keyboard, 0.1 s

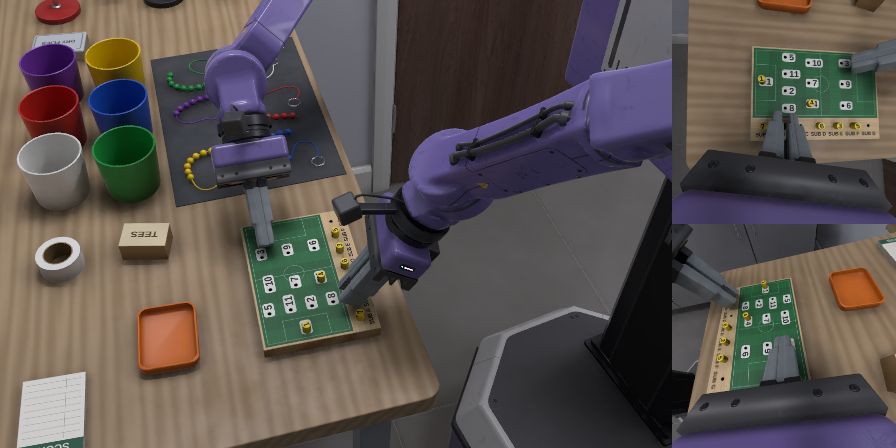R -104 739 669, 18 61 -77, -97 -1 -23, 0. L 8 736 580, -50 87 -3, -6 0 100, 9. Camera 773, -1 73 68, 100 2 0

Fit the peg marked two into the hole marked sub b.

L> d1 f1 x2
